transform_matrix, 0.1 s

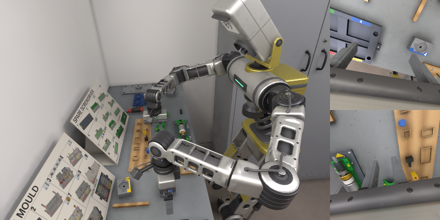R 456 -126 83, -1 0 -100, 99 -10 -1, 27. L 465 297 153, 0 0 -100, 0 -100 0, 110. Base. Camera 496 766 758, -8 -85 -52, -99 14 -7
right matrix: 0.104 0.995 -0.006 0.456 0.995 -0.104 -0.001 -0.126 -0.002 -0.006 -1.000 0.083; gripper: 0.027
left matrix: 1.000 0.001 0.000 0.465 0.001 -1.000 0.001 0.297 0.000 -0.001 -1.000 0.153; gripper: 0.110
base: 0.000 0.000 0.000

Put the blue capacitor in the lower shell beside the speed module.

right matrix: 0.104 0.995 0.001 0.493 0.995 -0.104 0.002 -0.095 0.002 0.001 -1.000 0.081
left matrix: 1.000 0.000 0.000 0.465 0.000 -1.000 0.000 0.297 0.000 0.000 -1.000 0.153
